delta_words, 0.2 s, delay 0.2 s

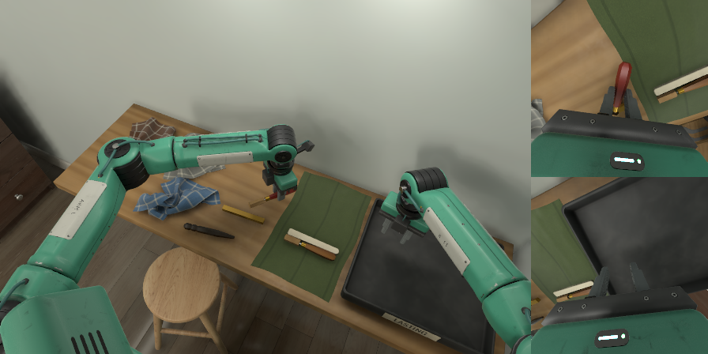R 329 822 433, 0 100 0, 81 0 -58, 40. L 40 857 581, 0 100 0, 42 0 -91, 19. Base. Camera 927, 0 80 60, 100 0 0

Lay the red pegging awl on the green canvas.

R right 0 L right 31 up 3 near 32 cw 16 close 18 B500500500
